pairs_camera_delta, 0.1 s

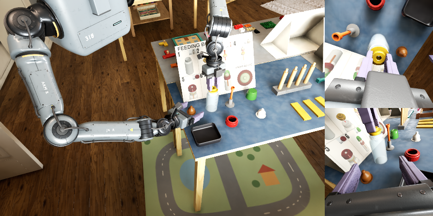R 141 8 983, 73 -34 60, 68 48 -55, 86. L 244 -103 1022, 13 75 64, -91 34 -22, 29. Base. Camera 1592, -9 -69 -72

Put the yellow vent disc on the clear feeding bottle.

R: position x=+0 y=+0 z=+0 | L: position x=+0 y=+3 z=+4 rotation rx=-0.1 ry=+0.0 rz=-0.1 grip=-4 | base forward=+0 left=+0 turn_left=+0.0
